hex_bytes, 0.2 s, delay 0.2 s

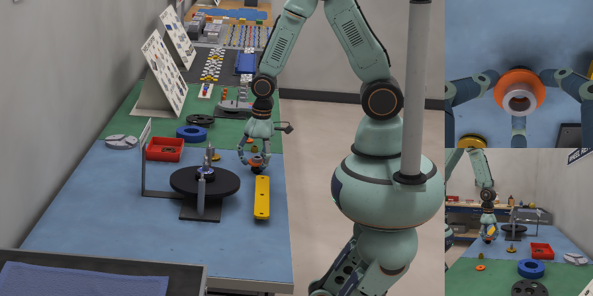R 154 750 1864, -1 100 0, -55 -1 -84, 50, tips 0 -32 146, 29 17 146, -29 17 146. Base. Camera 1648, 2 36 93, 100 -6 0

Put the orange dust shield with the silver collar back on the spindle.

7DD9B56D7800800800BF8800800800800800800800800800800800800
